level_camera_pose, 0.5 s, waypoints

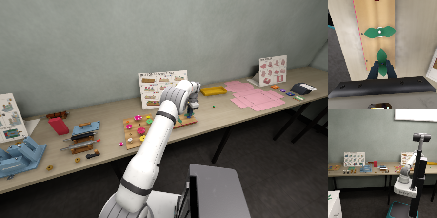R 195 623 713, 0 100 0, -34 0 94, 22. Base. Head -82 39. Camera 684, 0 63 78, 100 0 0
R549656428500600500466500594022 B500500500 E500500

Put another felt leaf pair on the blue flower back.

R549659428500600500466500594015
